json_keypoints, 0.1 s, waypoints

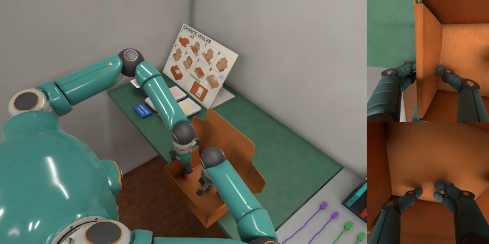R 476 -132 23, 21 5 -98, -28 96 -2, 22, tips 0 -19 145, 12 21 147, -12 18 147. L 433 20 35, 10 18 -98, -2 -98 -18, 24, tips 0 25 144, 12 -16 144, -12 -15 144. Base. Camera 84 -443 840, 43 57 -70, 81 -59 2
{"right": {"points": [450.5, -137.6, 140.3, 481.6, -152.1, 23.4, 469.8, -112.2, 22.8], "thumb": [0.0, -19.2, 145.4], "index": [11.5, 20.8, 146.9], "middle": [-11.5, 18.3, 146.9]}, "left": {"points": [421.5, -0.8, 152.9, 432.6, -1.2, 31.5, 433.5, 41.8, 39.3], "thumb": [0.0, 25.4, 144.4], "index": [11.5, -16.0, 144.2], "middle": [-11.5, -14.9, 144.0]}, "base": [0.0, 0.0, 0.000]}

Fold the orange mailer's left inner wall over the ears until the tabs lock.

{"right": {"points": [449.6, -140.4, 128.6, 480.5, -157.7, 12.1, 468.6, -118.0, 10.4], "thumb": [0.0, -19.5, 145.3], "index": [11.5, 19.0, 148.9], "middle": [-11.5, 18.9, 146.7]}, "left": {"points": [422.1, -8.7, 149.5, 433.4, -2.3, 28.4, 434.1, 38.7, 37.9], "thumb": [0.0, 24.0, 144.5], "middle": [-11.5, -15.0, 143.9]}, "base": [-0.2, 0.0, 0.000]}
